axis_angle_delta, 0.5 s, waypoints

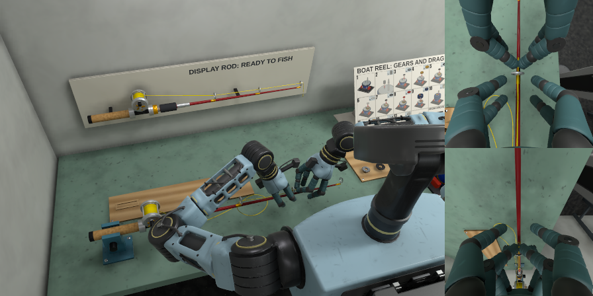R 391 -45 117, 0 42 -91, -100 0 0, 35, tips 18 -26 131, 19 26 131, -19 6 129, -19 -7 129. L 390 17 110, 0 -47 -88, -100 0 0, 37, tips 19 27 131, 19 -26 131, -19 -27 131, -19 27 131. Base. Camera -238 387 995, 69 -19 -70, -26 -97 0

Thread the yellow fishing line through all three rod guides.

right position: -0.1 -1.9 0.0; gripper: 3.5; thumb: 0.0 0.0 0.0; index: 0.0 0.0 0.0; middle: 0.0 -0.7 -0.3; ring: 0.0 0.7 -0.3
left position: 0.1 -1.9 0.2; gripper: 3.8; thumb: 0.0 0.0 0.0; index: 0.0 0.0 0.0; middle: 0.0 0.0 0.0; ring: 0.0 0.0 0.0
base: 0.0 0.0 0.0
